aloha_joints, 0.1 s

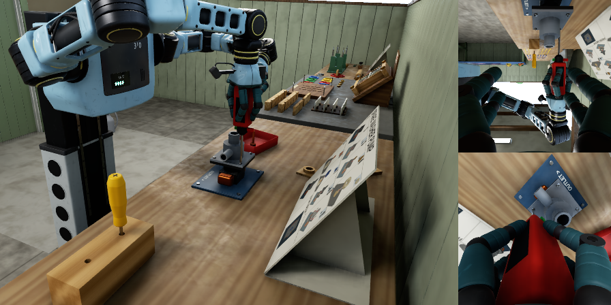R joints 116 10 -105 82 -62 82 111, 460 24 1073, 0 4 -100, -72 69 3, 17, tips 19 -16 129, 19 17 130, -19 18 130, -19 -17 130. L joints 70 93 -71 113 -25 71 7, 380 235 1098, 0 -91 -42, 100 -1 0, 80, tips 19 48 131, 19 -48 131, -19 -48 131, -19 48 131. Torso joints 711. Base. Camera 761 -772 1326, -36 85 -39, 91 41 5
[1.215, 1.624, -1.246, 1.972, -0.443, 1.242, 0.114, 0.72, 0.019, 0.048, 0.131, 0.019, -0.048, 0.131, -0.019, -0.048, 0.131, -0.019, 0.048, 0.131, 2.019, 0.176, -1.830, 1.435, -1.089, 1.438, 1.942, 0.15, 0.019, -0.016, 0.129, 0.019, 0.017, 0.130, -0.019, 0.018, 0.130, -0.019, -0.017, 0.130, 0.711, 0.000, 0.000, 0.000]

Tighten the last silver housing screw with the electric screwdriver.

[1.216, 1.628, -1.246, 1.976, -0.442, 1.241, 0.114, 0.71, 0.019, 0.048, 0.132, 0.019, -0.048, 0.131, -0.019, -0.048, 0.131, -0.019, 0.048, 0.131, 2.021, 0.173, -1.817, 1.418, -1.079, 1.461, 1.900, 0.02, 0.018, 0.013, 0.112, 0.021, -0.025, 0.099, -0.019, -0.025, 0.099, -0.019, 0.026, 0.098, 0.711, 0.000, 0.000, 0.000]
